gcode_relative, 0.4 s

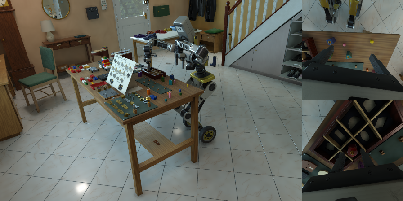R 410 -202 873, 0 0 -100, 33 94 0, 46. L 240 160 971, 0 0 -100, 0 100 0, 110. Base. Camera 1158 1874 1609, -30 -84 -45, -92 37 -8

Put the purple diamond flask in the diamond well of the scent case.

T1 G91 G1 X54.3 Y-9.9 Z35.9 A0.1 B-0.1 C-15.4 S46.4
